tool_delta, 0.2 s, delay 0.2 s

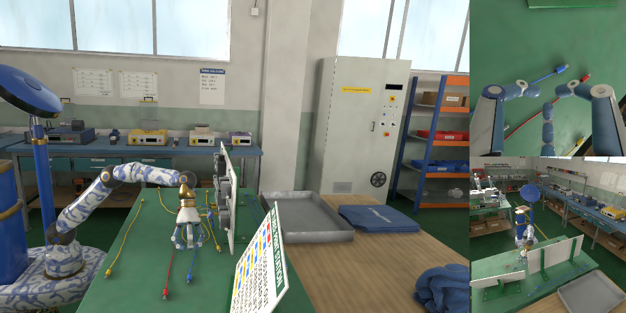R -137 579 908, 12 87 -48, -75 -24 -61, 26, tips 0 -21 133, 18 11 133, -18 11 133. Base. Camera 647, 1 24 97, 100 -4 0

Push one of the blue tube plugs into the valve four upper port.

R521513552480500524499t500501500i499500500m500500500 B500500500
